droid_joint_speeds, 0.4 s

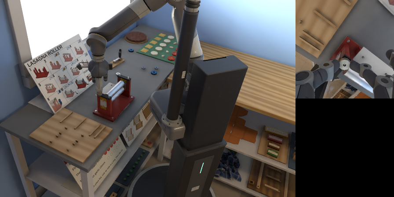R joints -18 19 47 117 -32 60 73, 286 389 1028, -2 0 -100, 96 -26 -2, 19, tips 0 -23 176, 30 94 176, 0 20 178, -30 103 174. Torso joints 778. Base. Camera -822 657 1870, 71 -35 -62, -38 -92 8

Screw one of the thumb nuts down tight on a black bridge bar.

[-0.33, -0.12, -0.40, 0.03, 0.22, -0.10, 1.82, 0.97, 0.000, 0.000, 0.000, 0.000, 0.000, 0.000, 0.000, 0.000, 0.000, 0.000, 0.000, 0.000, 0.000, 0.000, 0.000, 0.000]
